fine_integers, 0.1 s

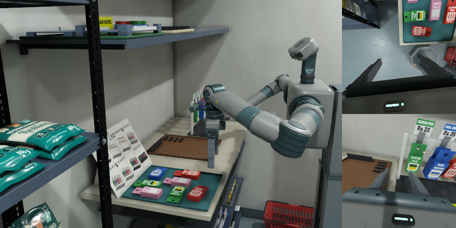R 608 -546 140, 94 -8 -33, -8 -100 0, 72. L 443 458 268, 0 0 -100, 0 -100 0, 128. Base. Camera 306 1697 788, 23 -94 -26, -97 -24 -2
60762,-54571,13965,25217,-1021,17921,7183,44332,45765,26825,-31397,-28,31,12800,0,0,0

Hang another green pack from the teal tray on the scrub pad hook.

60770,-54463,14008,25195,-1015,17928,7183,44346,45880,26770,-31415,-28,37,12800,1091,5821,0
